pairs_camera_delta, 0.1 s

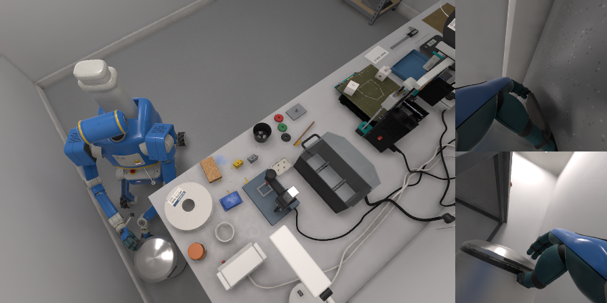R -524 549 1451, 74 67 9, 8 4 -100, 42, tips 15 18 124, 21 75 125, 4 75 125. L -531 658 1754, 51 63 59, 57 -76 31, 96, tips 15 12 123, 21 -105 124, 4 -106 125. Base. Camera 1897, -3 -40 -92

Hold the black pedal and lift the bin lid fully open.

R: position x=+0 y=+0 z=+0 grip=+1 thumb thumb_x=+0 thumb_y=+0 thumb_z=+0 index index_x=+0 index_y=+0 index_z=+0 middle middle_x=+0 middle_y=+0 middle_z=+0 | L: position x=+0 y=+0 z=+0 rotation rx=-0.1 ry=+0.0 rz=+0.0 grip=-2 thumb thumb_x=+0 thumb_y=-2 thumb_z=+1 index index_x=+0 index_y=+7 index_z=+1 middle middle_x=+0 middle_y=+5 middle_z=+0 | base forward=+0 left=+0 turn_left=+0.0
